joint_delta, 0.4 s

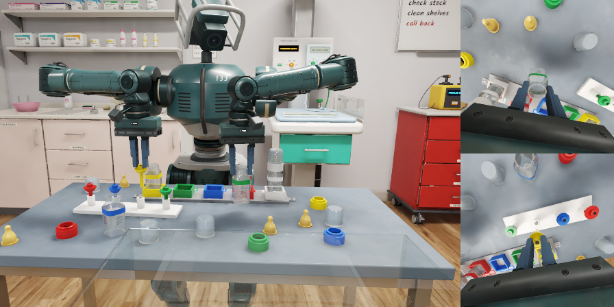R joints 99 39 -93 109 -83 89 -106, 424 -130 134, 1 1 -100, -7 -100 -1, 15. L joints 105 38 -104 109 -80 82 -100, 426 137 120, 0 1 -100, 19 -98 -1, 33. Torso joints 348. Base. Camera 1267 150 354, -97 -5 -22, -5 100 1

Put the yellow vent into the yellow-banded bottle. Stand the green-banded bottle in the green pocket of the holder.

R558534556656591542594496 L511435529522525511417494 T501 B500500500
